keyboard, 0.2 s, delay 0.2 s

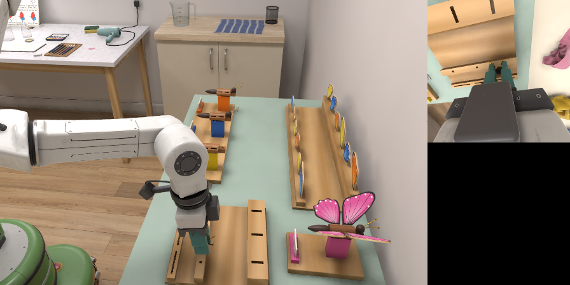R -32 567 475, 12 99 -2, -9 -1 -100, 15. Base. Camera 638, -1 56 83, 100 2 0

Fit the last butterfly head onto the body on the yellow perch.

> d6 r14 w42 x15
